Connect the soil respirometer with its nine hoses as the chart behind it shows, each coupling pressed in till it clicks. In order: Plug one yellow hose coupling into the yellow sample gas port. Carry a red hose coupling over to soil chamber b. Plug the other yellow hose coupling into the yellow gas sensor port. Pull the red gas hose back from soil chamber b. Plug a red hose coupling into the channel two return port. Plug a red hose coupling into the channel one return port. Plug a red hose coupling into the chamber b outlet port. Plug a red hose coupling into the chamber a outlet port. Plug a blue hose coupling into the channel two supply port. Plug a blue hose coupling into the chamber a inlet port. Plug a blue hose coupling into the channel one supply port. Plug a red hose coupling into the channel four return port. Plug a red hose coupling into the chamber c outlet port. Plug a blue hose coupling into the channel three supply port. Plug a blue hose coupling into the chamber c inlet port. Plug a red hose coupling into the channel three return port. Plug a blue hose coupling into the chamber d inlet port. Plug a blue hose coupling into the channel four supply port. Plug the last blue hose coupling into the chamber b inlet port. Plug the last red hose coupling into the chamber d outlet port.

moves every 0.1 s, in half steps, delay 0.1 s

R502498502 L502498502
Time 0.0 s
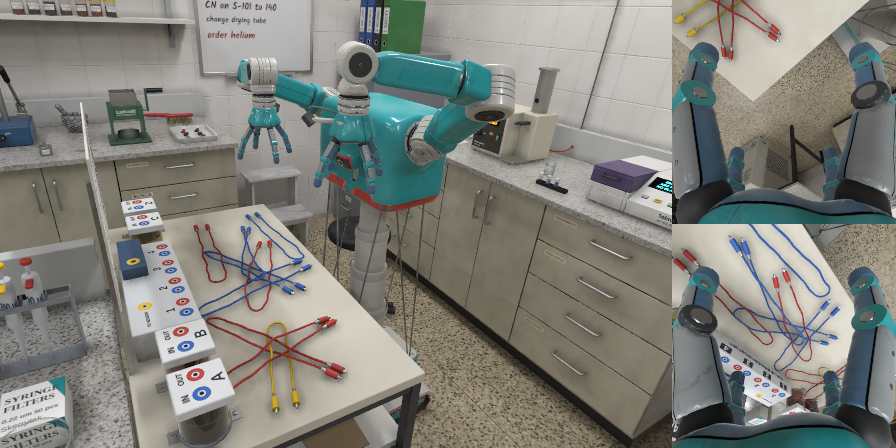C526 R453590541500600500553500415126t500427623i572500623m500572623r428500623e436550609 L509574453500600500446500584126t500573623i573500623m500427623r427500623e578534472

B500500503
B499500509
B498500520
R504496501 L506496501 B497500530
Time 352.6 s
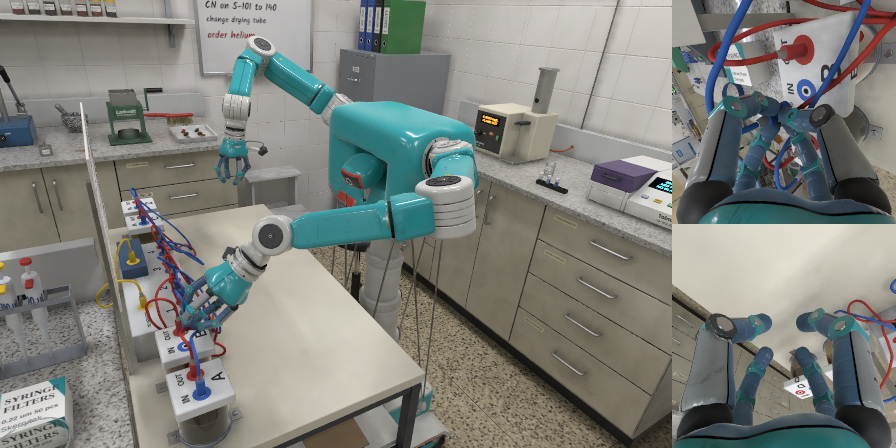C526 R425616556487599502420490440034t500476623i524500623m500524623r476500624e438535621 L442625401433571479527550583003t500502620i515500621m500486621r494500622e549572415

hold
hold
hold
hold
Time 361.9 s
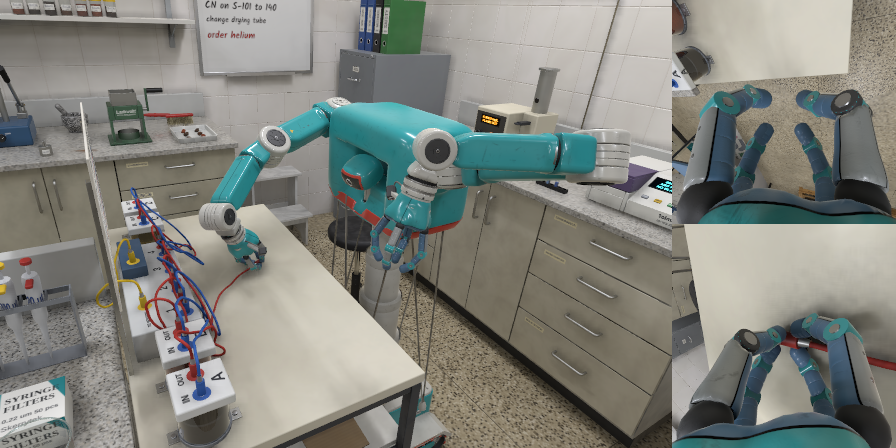C526 R450659511536582545408540499007t500496622i513500620m500516621r487500623e456589549 L529602420474595486543525587034t500524623i524500623m500476623r476500623e616553431

Rt500528472i464500466
Rt500524477m500461463r537500462
Ri464500464m500460462
Ri464500463m500459460r536500463
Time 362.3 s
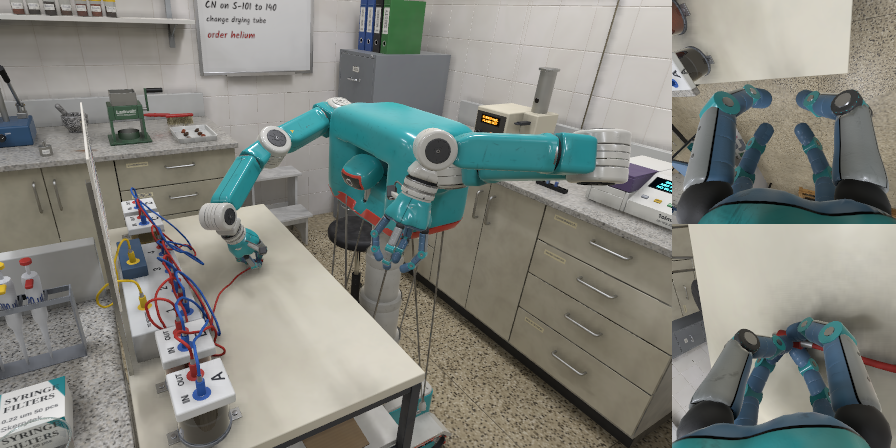C526 R451659511536582545409540499002t500501617i512500620m500517621r493500618e457589549 L529602420474595486543525587034t500524623i524500623m500476623r476500623e616553431

Rt500522478i464500461m500459458r536500461
R500504502i464500460m500458457r537500460
R500492502t500523477i463500459r537500459
R500480502
R502470502t500521480i465500463m500459460r536500463
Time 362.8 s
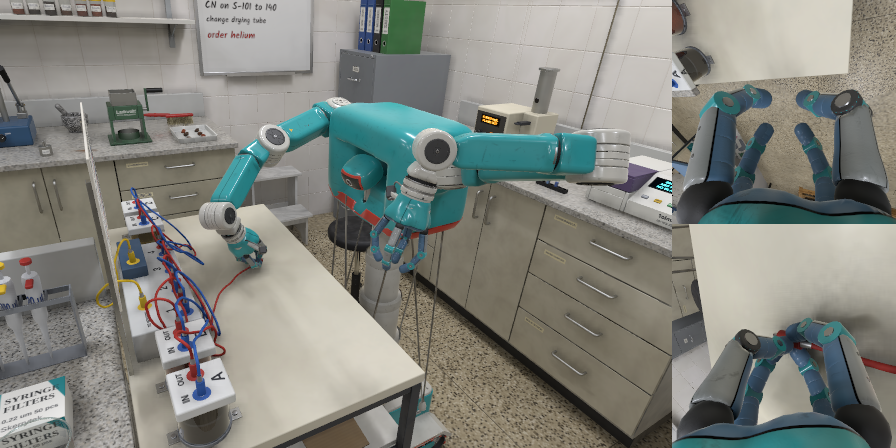C526 R451658511536582545409540499002t500502616i512500620m500517622r493500618e455587550 L529603420474596486543525587034t500524623i524500623m500476623r476500623e616553431

R502474502t500517485i470500472m500463469r531500472
R502484500t500513489i474500477m500465473r529500476
R500494500
hold
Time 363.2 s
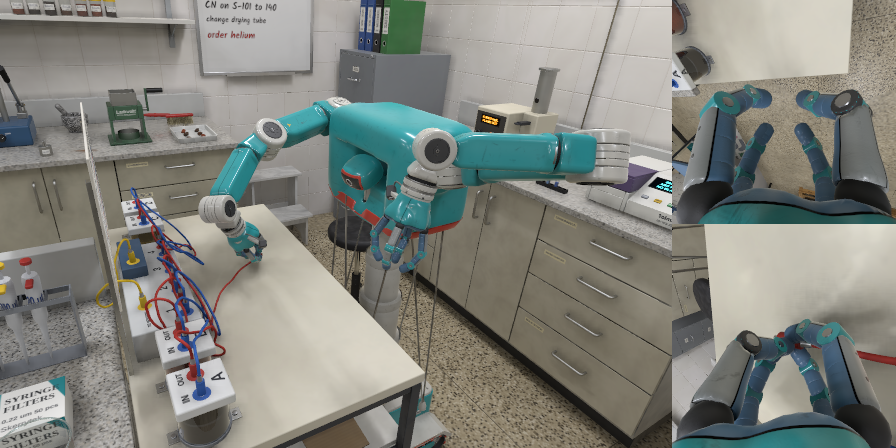C526 R451654511536582545409540499001t500503616i510500620m500518622r493500619e454584551 L529602420474596486543525587034t500524623i524500623m500476623r476500623e616553431

hold
hold
R504504503
R504512503
R504514503
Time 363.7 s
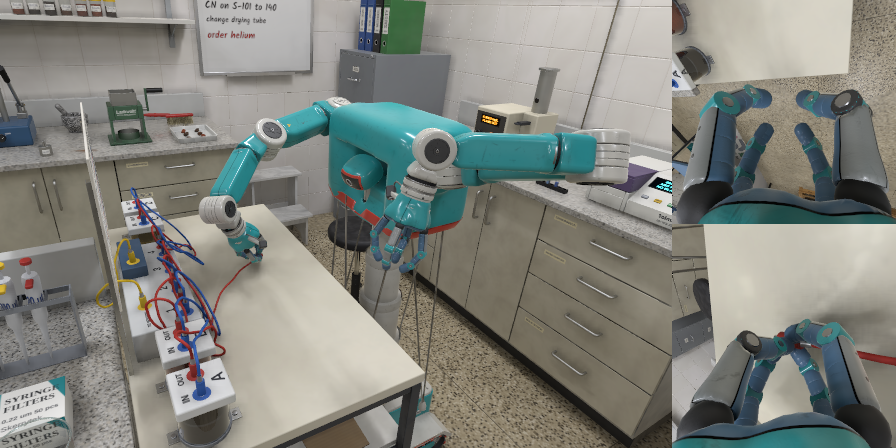C526 R451656511536582545409541499001t500503616i510500620m500518622r493500619e454585551 L529602420474596486543525587034t500524623i524500623m500476623r476500623e616553431

R504512503
R504512503
R502512502t500510491i479500483m500472481r524500482
R502508500t500504497i492500495m500489495r509500495
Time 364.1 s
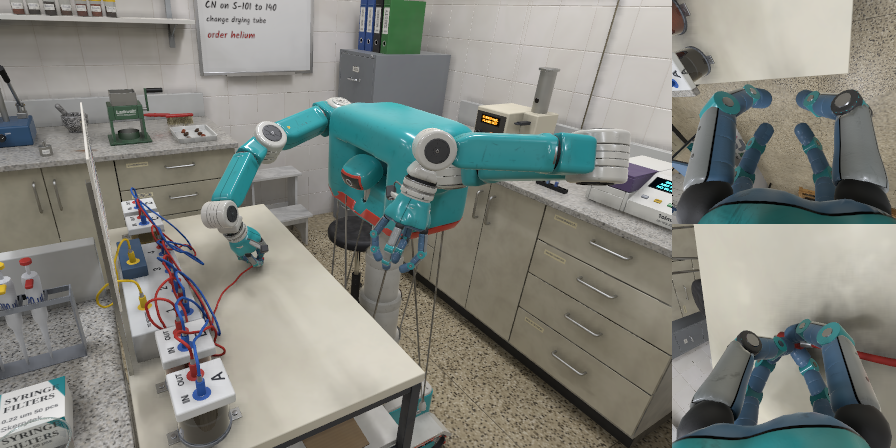C526 R452659512536582545409541499001t500503616i510500620m500518622r493500619e454587551 L529602420474596486543525587034t500524623i524500623m500476623r476500623e616553431

Rt500499500i501500500m500501500r499500500
Rt500498500i502500500m500502500r498500500
Rt500497500i504500500m500503500r498500500
Rt500495500i505500500m500504500r497500499
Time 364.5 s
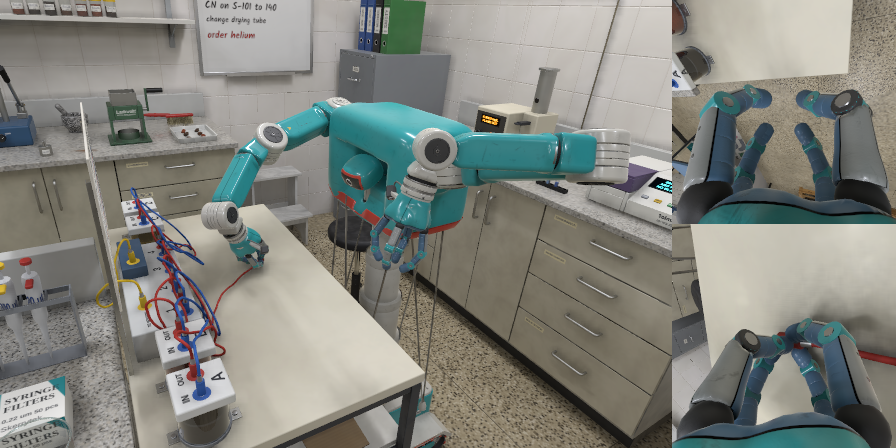C526 R452659512536582545409540499006t500502616i512500620m500520622r489500620e454587551 L529603420474596486543525587034t500524623i524500623m500476623r476500623e616553431

Rt500481505i514500502m500510501r489500502
R500500502t500480506i517500503m500513501r487500503
Rt500482505i516500503m500514502r490500503
Rt500490503i507500502m500515502
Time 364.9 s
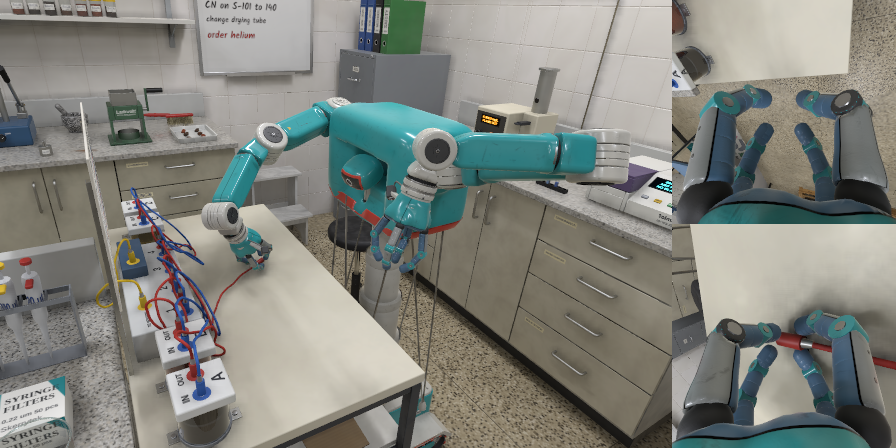C526 R452659512536582545409540499029t500482621i523500621m500524621r479500622e454587551 L529602420474596486543525587034t500524623i524500623m500476623r476500623e616553431

Ri506500502m500514502r498500501
Ri506500503m500515503
R500502500t500499500m500515503
R500496500t500499500i506500503
R500486500m500515503
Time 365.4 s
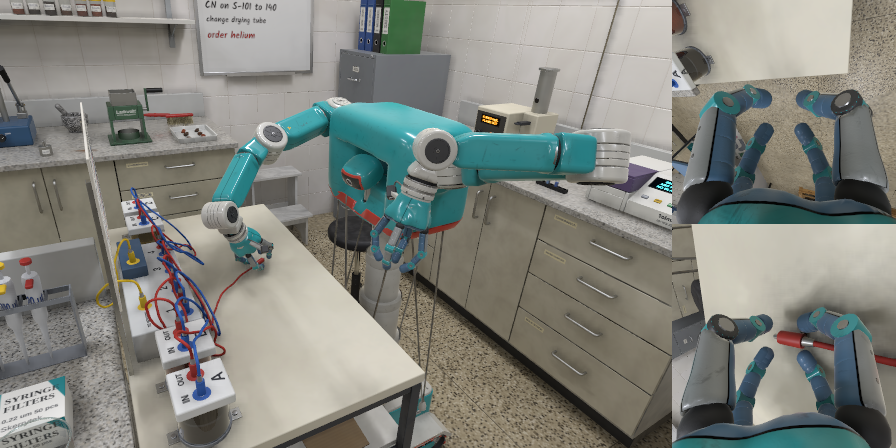C526 R452658512536582545408540499038t500477623i525500622m500528621r477500623e454587551 L529602420474595486543525587034t500524623i524500623m500476623r476500623e616553431

R498474500i506500502m500514503
R498464498i499500500
R495454495i495500499m500495500
R495452491i494500498m500486499e507474493
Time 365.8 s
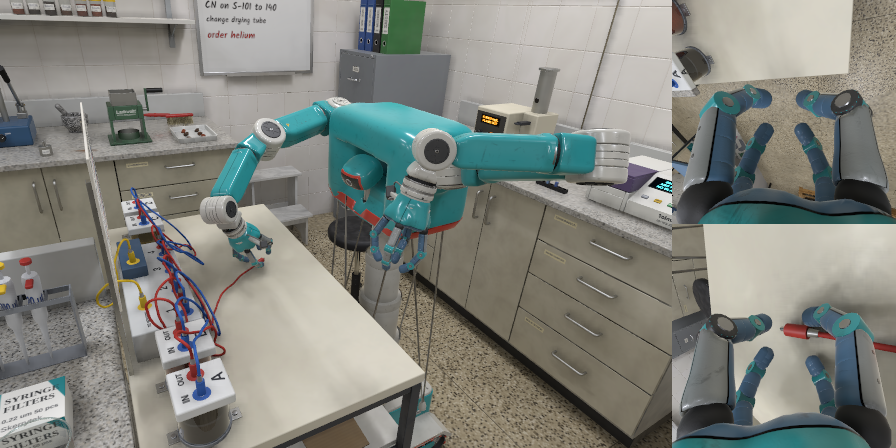C526 R451653511536582545409540499052t500476623i530500625m500542624r477500623e453582551 L529603420474596486543525587034t500524623i524500623m500476623r476500623e616553431

R495460493i495500499m500484499
R497474494m500487499
R498486498
hold
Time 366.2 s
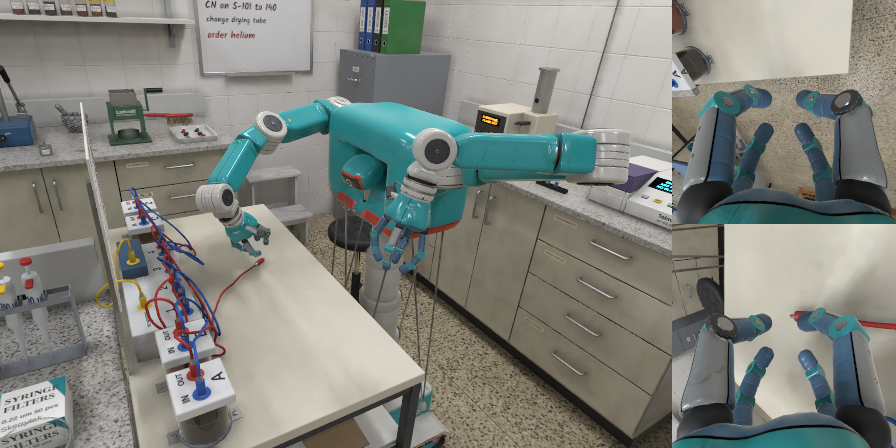C526 R450646509536582545409540499037t500476623i524500623m500526623r477500623e454579550 L529603420474596486543525587034t500524623i524500623m500476623r476500623e616553431

hold
R494494503
R486488504
R482486504
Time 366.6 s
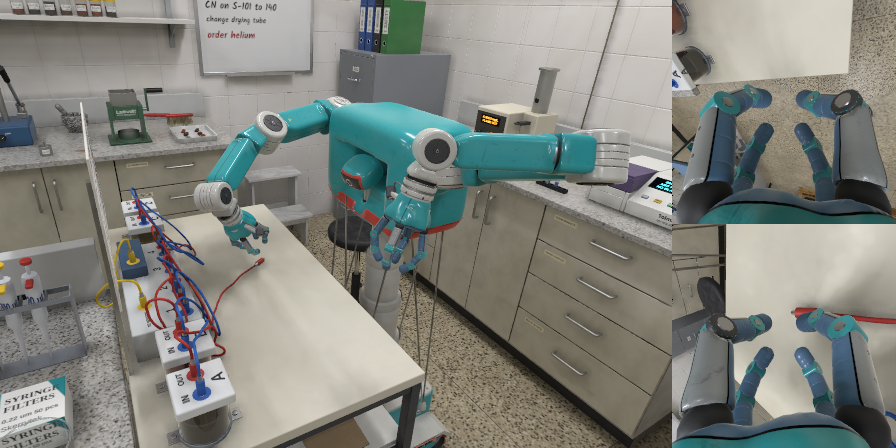C526 R448645510536582545409540499034t500476623i524500623m500524623r477500623e454579550 L529603420474596486543525587034t500524623i524500623m500476623r476500623e616553431

R485486506
hold
R498494502
hold
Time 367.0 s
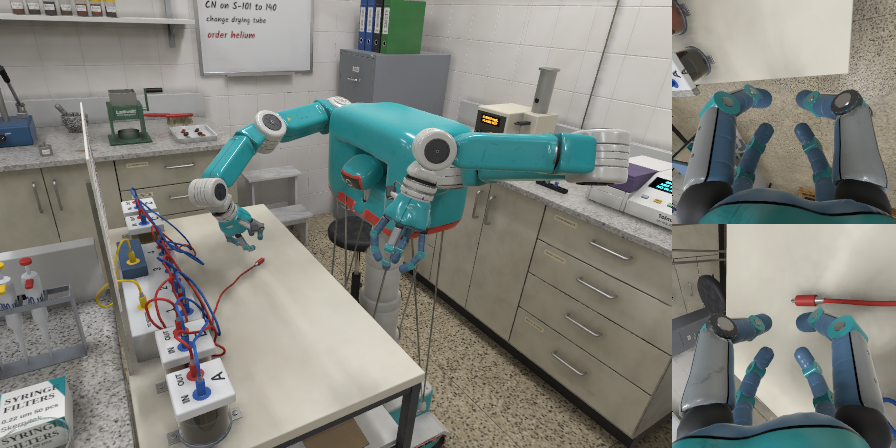C526 R446643511536582545409541499034t500476623i524500623m500524623r477500623e453579551 L529603420474596486543525587034t500524623i524500623m500476623r476500623e616553431

R500498500
hold
hold
R506506501500502500500
R514516502500506500500
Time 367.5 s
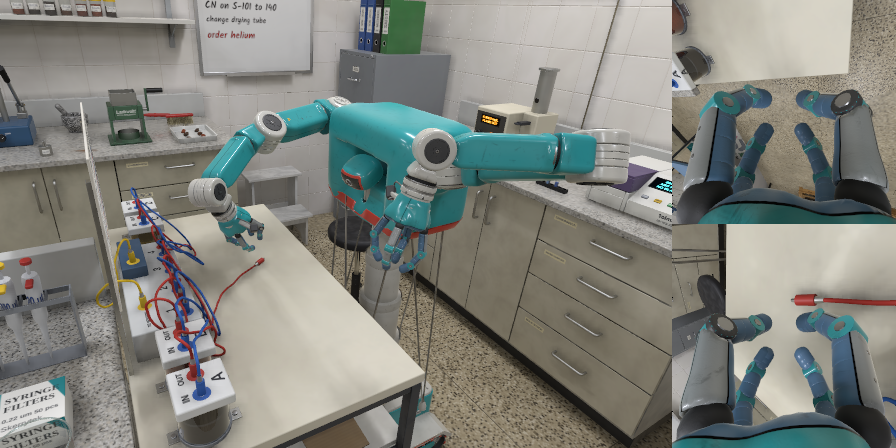C526 R446644510536582545409540500034t500476623i524500623m500524623r477500623e453579551 L529603420474596486543525587034t500524623i524500623m500476623r476500623e616553431

R523532503500512500500
R527542503498514500500
R525542505498512500500
R521536506500510500500
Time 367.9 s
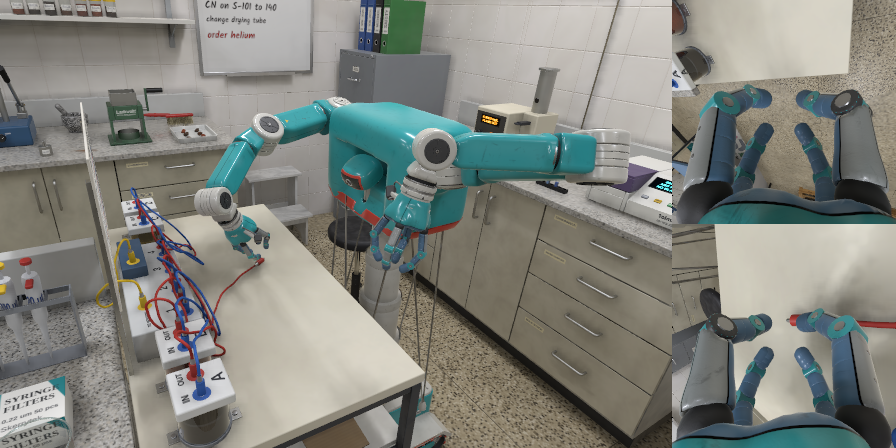C526 R451652511540582541409540507034t500476623i524500623m500524623r477500623e451582553 L529603420474596486543525587034t500524623i524500623m500476623r476500623e616553431

R515528504
R508520503
R504516501
R502512500
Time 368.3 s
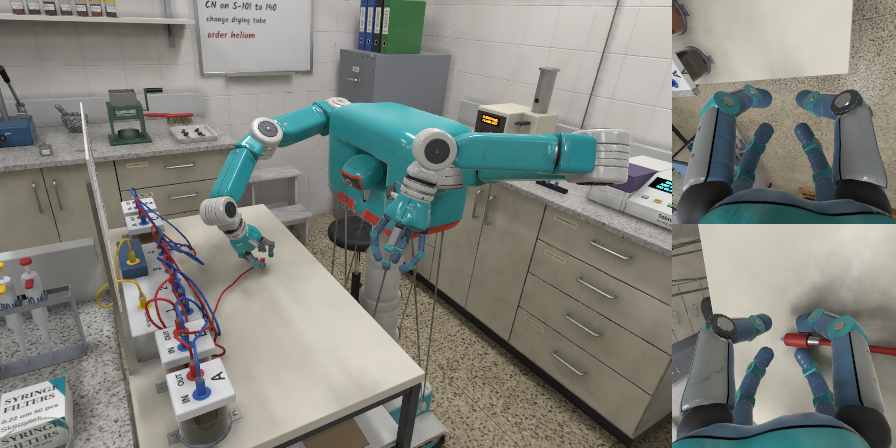C526 R453658511541582540409541510034t500476623i524500623m500524623r477500623e451585553 L529603420474596486543525587034t500524623i524500623m500476623r476500623e616553431

R502510500
R504510500
R504510501
R504512501t500504500i498500501m500498501r504500500
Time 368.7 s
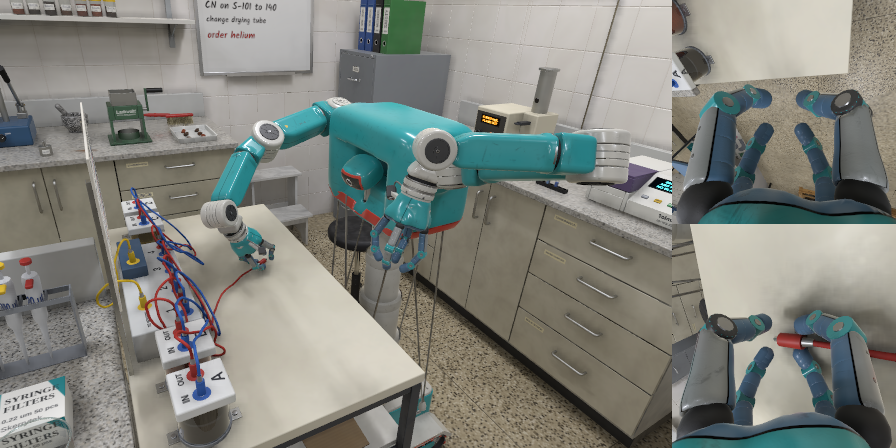C526 R453659511540582540409540510031t500476623i520500622m500521622r477500623e452586553 L529602420474595486543525587034t500524623i524500623m500476623r476500623e616553431

Ri498500501
R504510503t500504500i498500501m500498501r505500500
Rt500505500i504500502m500504502r505500500
Rr505500500
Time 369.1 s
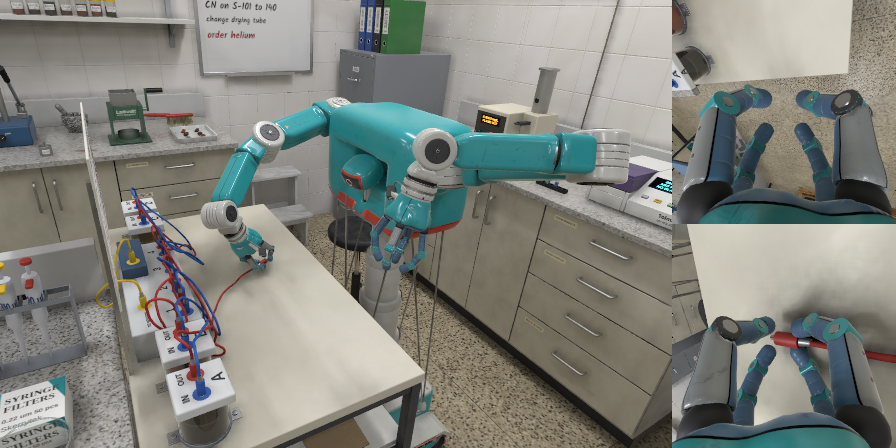C526 R453659510540582540409540510023t500481623i517500622m500518622r481500623e452587553 L529603420474596486543525587034t500524623i524500623m500476623r476500623e616553431

Rt500505500r505500500
Rt500505500r505500500
Rt500505500r505500500
Rt500505500r500500499
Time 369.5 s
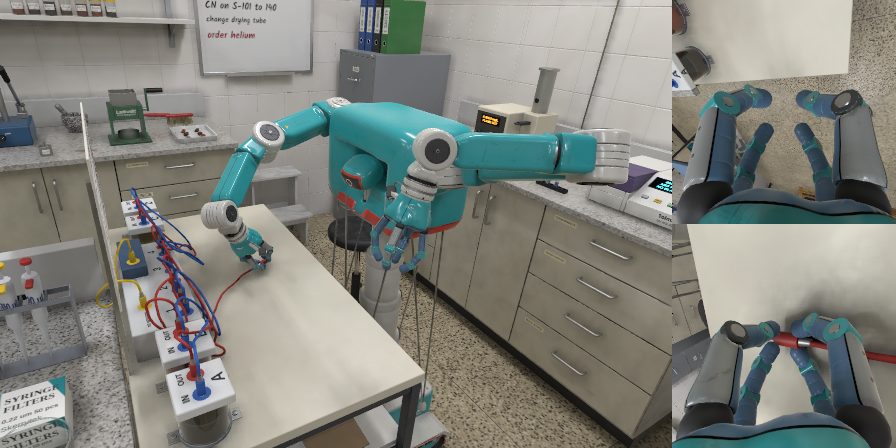C526 R454659510540582540409540510017t500487623i517500622m500518622r486500624e452587553 L529603420474596486543525587034t500524623i524500623m500476623r476500623e616553431

Rt500505500r500500499
Rt500505500
Rt500505500
Rt500505500
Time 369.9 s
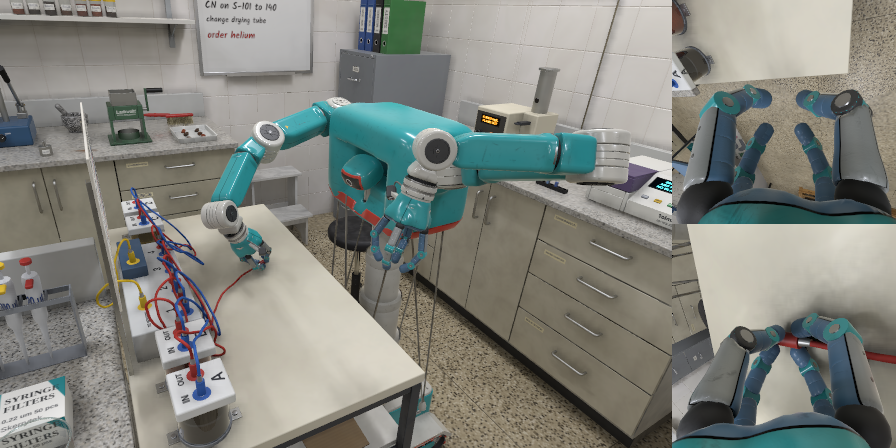C526 R454659510540582540409540510012t500493623i517500622m500518622r485500623e452587553 L529603420474596486543525587034t500524623i524500623m500476623r476500623e616553431

Rt500507496i492500497m500492497r511500495
Rt500521483i472500482m500472482r530500478
Rt500530469i460500463m500459463r542500458
Rt500531467i460500459m500458457r543500451
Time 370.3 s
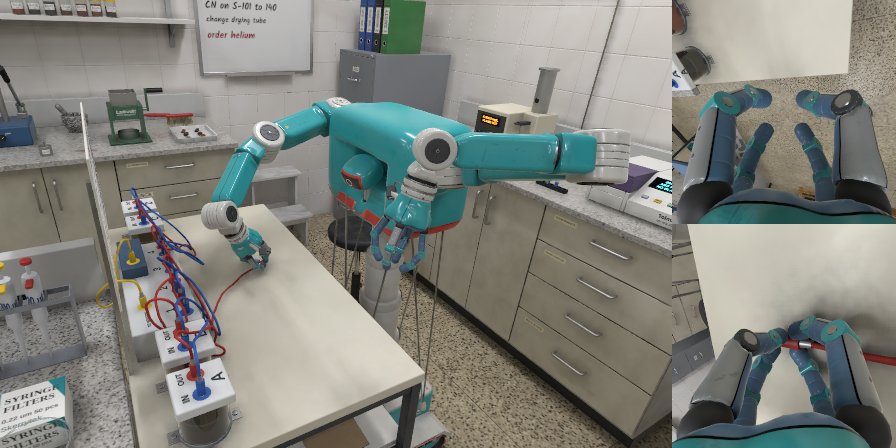C526 R454660511541582540409540510006t500498620i512500619m500517621r488500622e452587553 L529602420474595486543525587034t500524623i524500623m500476623r476500623e616553431

Rt500527472i464500463m500457456
Rt500524475i464500462m500457458r539500454
Rt500521479i467500464r538500455
hold
R496508499
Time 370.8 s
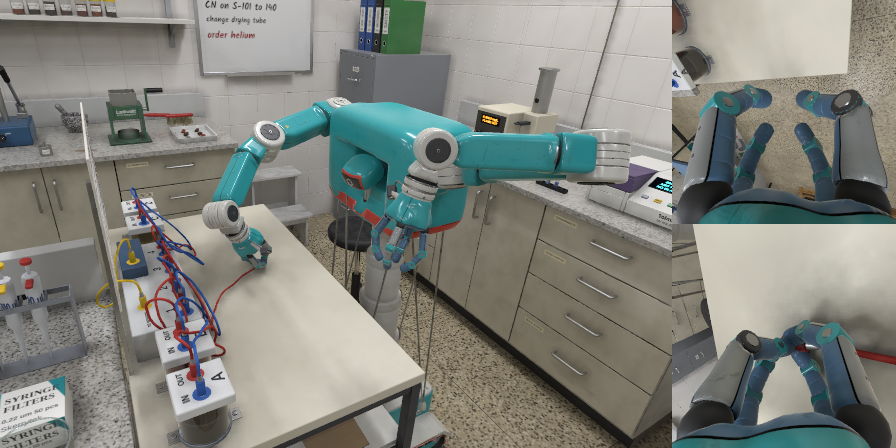C526 R455659511541582541409541510002t500504615i508500618m500519621r491500621e452587553 L530602421474595486543525587034t500524623i524500623m500476623r476500623e616553431

R496498499e502492498
R496486500m500456457
R498476500
R502472502t500514487i470500470m500461461r531500463
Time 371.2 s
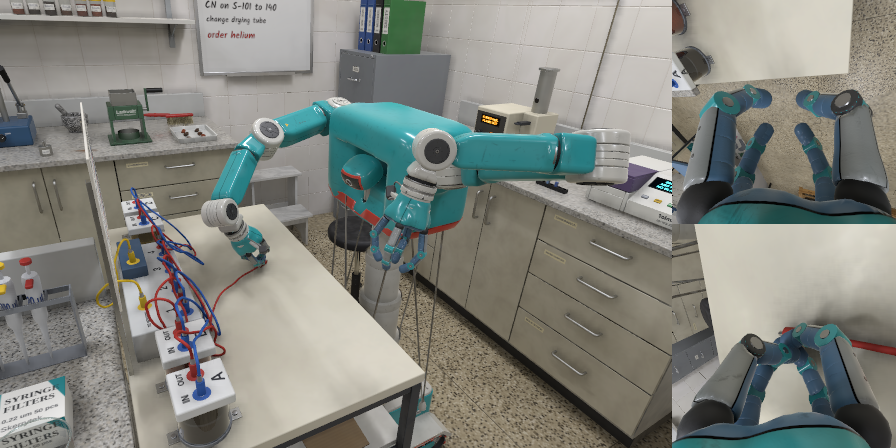C526 R454657511541582540409540510000t500513608i505500615m500513620r498500616e451583553 L529603420474596486543525587034t500524623i524500623m500476623r476500623e616553431

R502480502t500509492i470500470m500462460
Rt500480519i508500508m500502504r494500507
R500496500t500480521
Rt500481519i506500507m500501504r496500505
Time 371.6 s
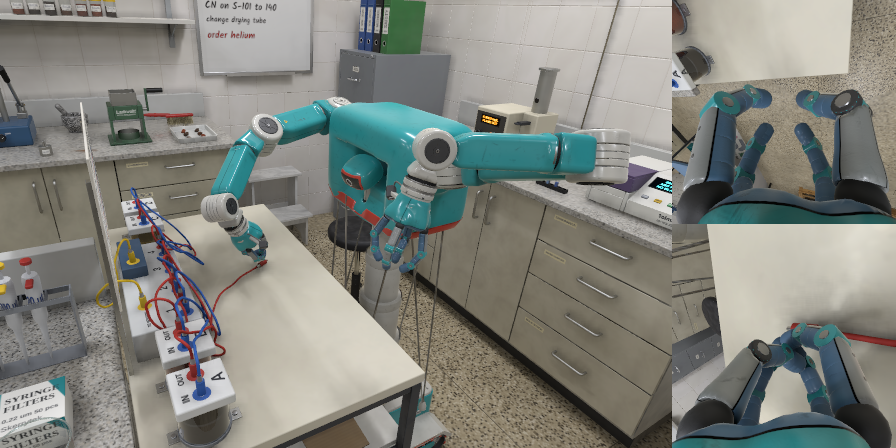C526 R454655511541582540409541510000t500511612i508500620m500515624r495500621e451582553 L529603420474596486543525587034t500524623i524500623m500476623r476500623e616553431

Rt500479511i504500503r493500502
Rt500475505i510500500m500505499r488500499
Rt500476503i512500500m500510500r487500499
Rt500484501m500510500
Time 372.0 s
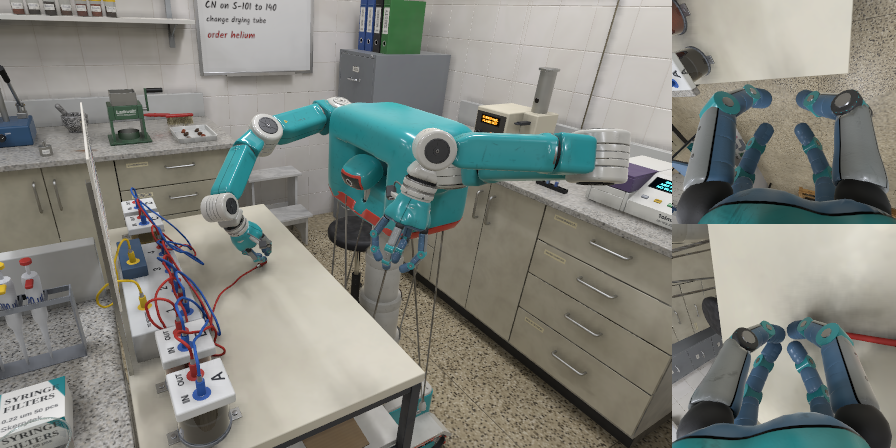C526 R454654511541582540409540510020t500484623i517500623m500517623r483500623e451582553 L529602420474596486543525587034t500524623i524500623m500476623r476500623e616553431

Rr493500500
hold
hold
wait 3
R502494502
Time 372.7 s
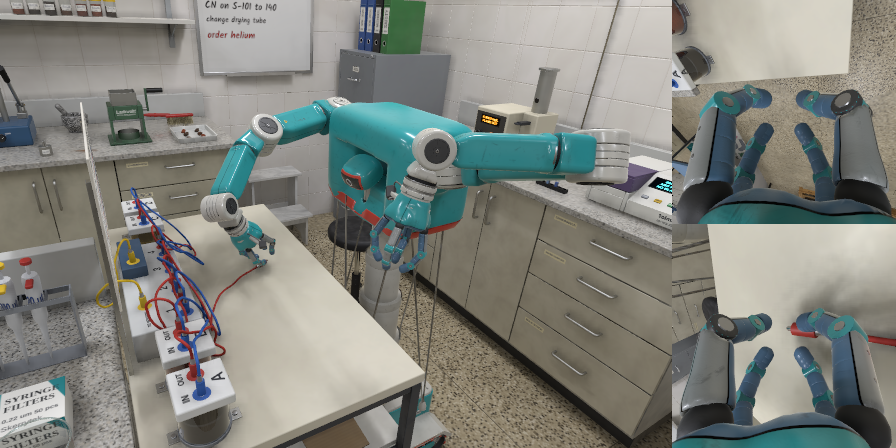C526 R454654511541582540409540510034t500476623i524500623m500523623r476500623e451582553 L529603420474596486543525587034t500524623i524500623m500476623r476500623e616553431

R502484502
R498474500
R494464499
R492456499
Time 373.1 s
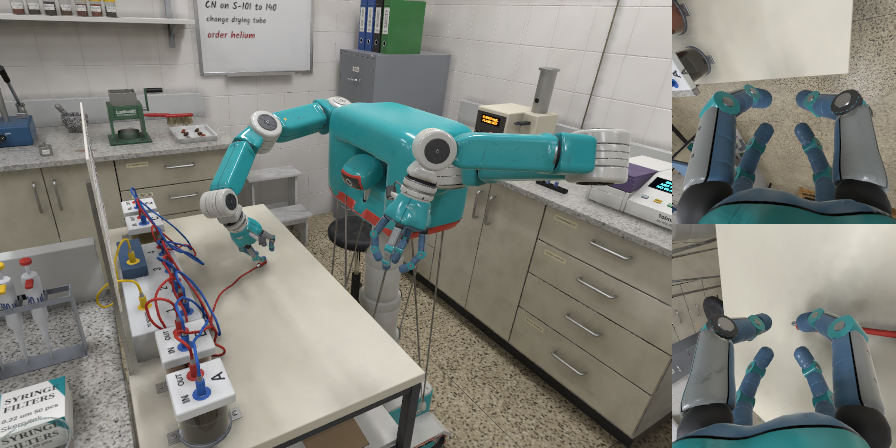C526 R453650511541582540409540510034t500476623i524500623m500523623r476500623e450579554 L529603420474596486543525587034t500524623i524500623m500476623r476500623e616553431

R486448498
R479448496
R481458496
R490472499
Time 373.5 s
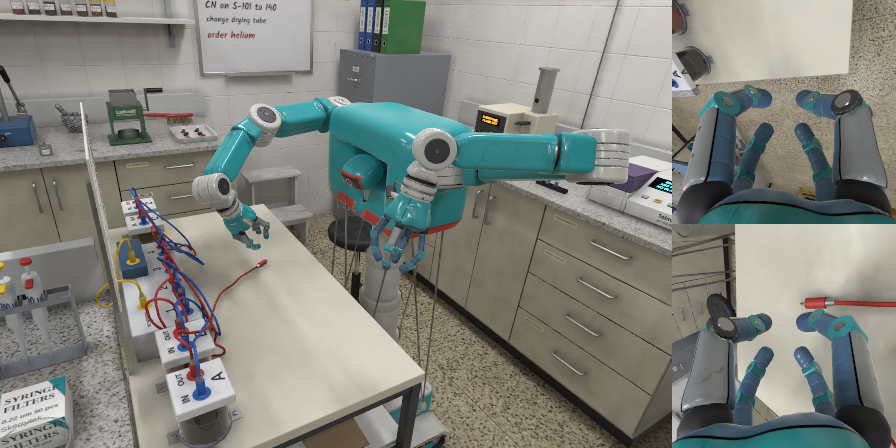C526 R450640510541582540409540510034t500476623i524500623m500523623r476500623e449574554 L529603420474596486543525587034t500524623i524500623m500476623r476500623e616553431

R496486500
hold
hold
R506508499500498500500
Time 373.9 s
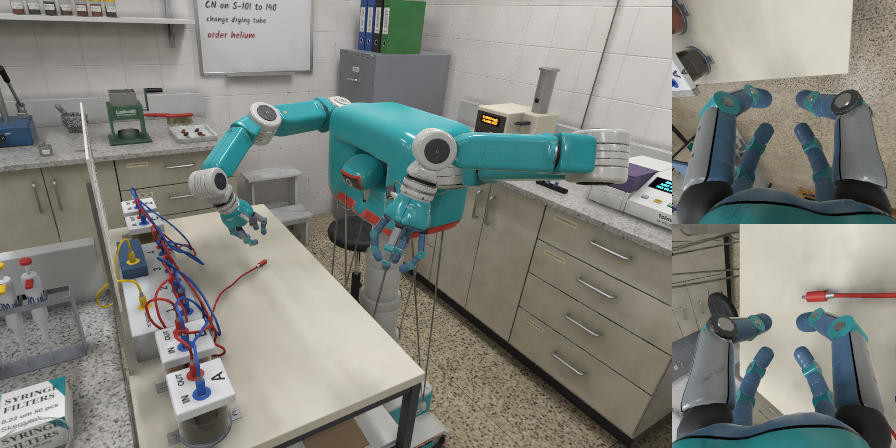C526 R449639510541582540409540510034t500476623i524500623m500523623r476500623e449574554 L529603420474596486543525587034t500524623i524500623m500476623r476500623e616553431

R510520499500496500500
R518540498500494500500
R522558495500492500500e522536481
R524562495500492500500
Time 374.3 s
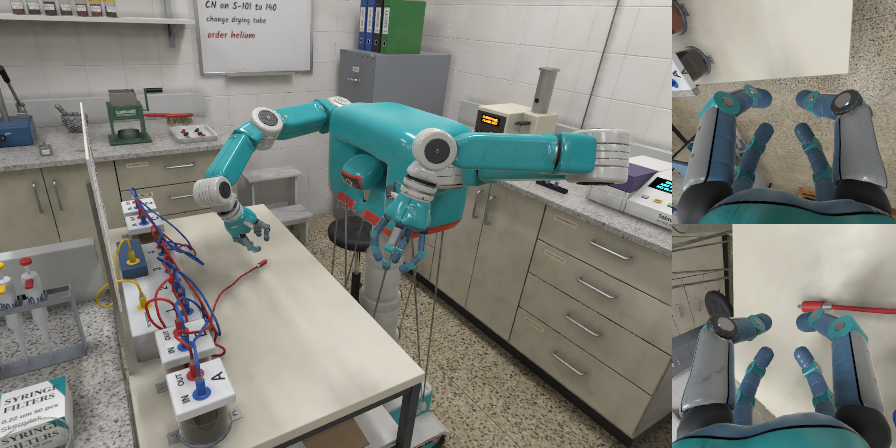C526 R452647509539582542409541506034t500476623i524500623m500523623r476500623e452579552 L529602420474596486543525587034t500524623i524500623m500476623r476500623e616553431

R522556497500494500500
R514540500
R508526503
R504516501
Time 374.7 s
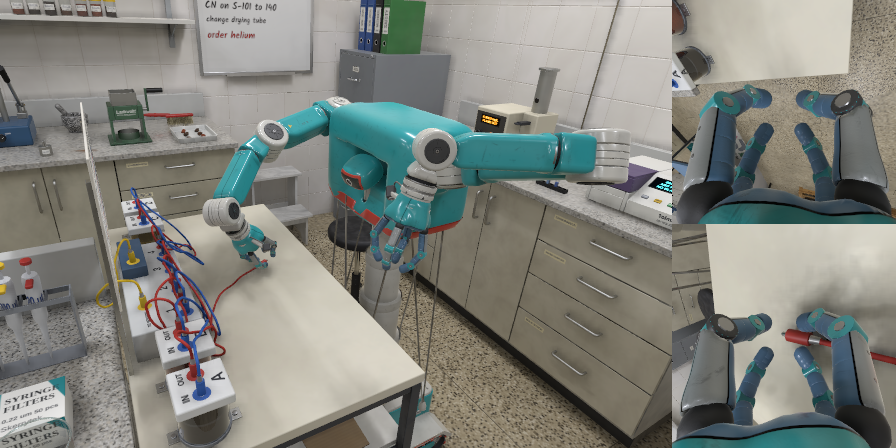C526 R455657509538582543409541503034t500476623i524500623m500523623r476500623e455586550 L529603420474596486543525587034t500524623i524500623m500476623r476500623e616553431

R504512500
R502510500
R502510500
R504510500
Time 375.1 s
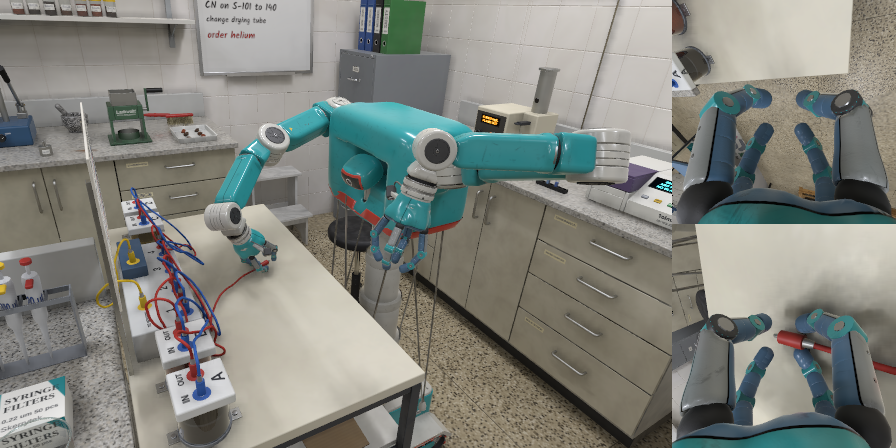C526 R455659509538582543409541503032t500476623i522500622m500521622r476500623e456588549 L529602420474596486543525587034t500524623i524500623m500476623r476500623e616553431

R506510499t500505500i498500501m500498501r504500500
R504510501i498500501m500498501r505500500
Rt500505500i498500502m500498502r505500500
Rt500505500i504500502m500504502r505500500
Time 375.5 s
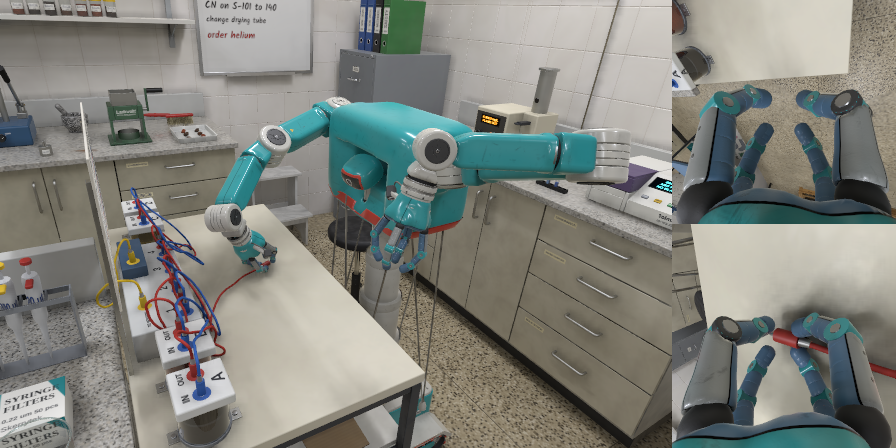C526 R455659508538582543409540503023t500481623i517500622m500517622r480500623e457589549 L529603420474596486543525587034t500524623i524500623m500476623r476500623e616553431

Rt500505500m500504501r505500500
Rt500505500r505500500
Rt500505500r505500500
Rt500505500r506500500
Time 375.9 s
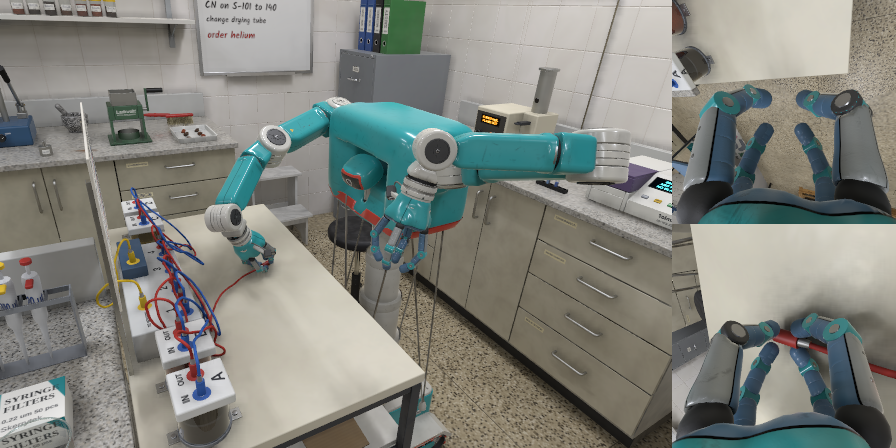C526 R455660508538582543409540503017t500487623i517500621m500517621r485500623e457589549 L529603420474596486543525587034t500524623i524500623m500476623r476500623e616553431

Rt500505500r506500500
Rt500505500m500504502r506500500
Rr501500499
Rt500514490i482500491m500483491r523500484
